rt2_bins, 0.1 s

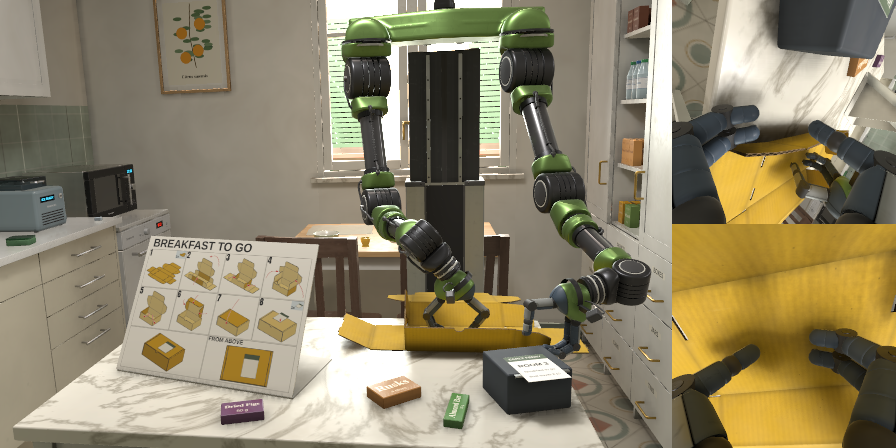R 519 16 874, 0 3 -100, -6 -100 -3, 48, tips 0 -33 130, 12 32 130, -12 32 130. L 648 169 907, 22 -65 -73, 23 -69 68, 48, tips 0 33 130, 12 -32 131, -12 -32 131. Base. Camera 1841 -29 1381, -97 -16 -18, -16 99 -4

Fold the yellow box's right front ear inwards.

0 128 128 124 128 128 128 158 128 128 128 128 128 128 128 128 128 121 126 131 128 129 126 158 128 128 128 128 128 128 128 128 128 128 128 128
